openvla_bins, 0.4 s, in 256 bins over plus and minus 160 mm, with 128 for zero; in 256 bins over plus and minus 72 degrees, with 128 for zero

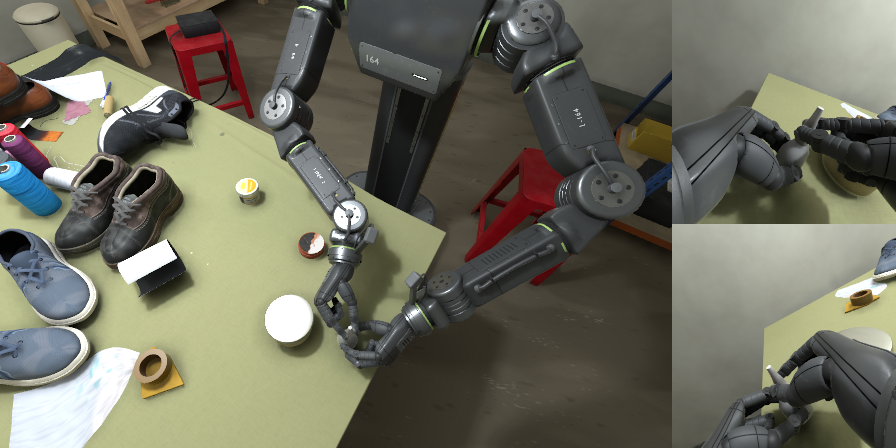R 21 184 541, 42 90 -15, -88 37 -29, 1, tips 13 29 105, 14 48 106, 6 37 56, -9 35 50, -18 34 45. L 24 215 578, -88 9 46, 21 -80 56, 18, tips 13 -22 105, 20 -52 106, 5 -53 105, -8 -36 47, -18 -35 43. Camera 624, 4 -56 -83

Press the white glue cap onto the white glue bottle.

128 128 127 128 128 128 13 128 122 129 127 133 129 128 128 128 128 128 128 127 129 127 128 128 128 128 128 128 72 128 141 131 129 119 130 128 121 130 128 128 128 128 128 128
